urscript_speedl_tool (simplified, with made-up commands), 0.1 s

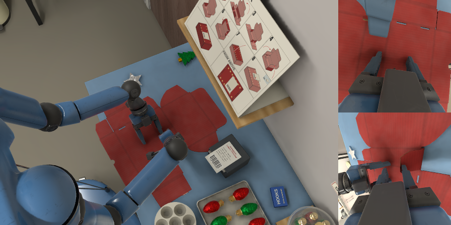R -51 1408 547, -15 86 49, 57 48 -66, 40. L -120 1459 584, 30 82 -50, -86 0 -51, 70. Base. Camera 1479, -3 90 43, 100 3 0

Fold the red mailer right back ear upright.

right: speedl(in_tool([-0.119, -0.024, -0.037, -0.39, -0.18, -0.89]), a=5)
right: rq_move(66)
left: speedl(in_tool([0.000, 0.000, 0.000, 0.00, 0.00, 0.00]), a=5)
left: rq_move(65)
set_base([0.000, 0.000, 0.00])
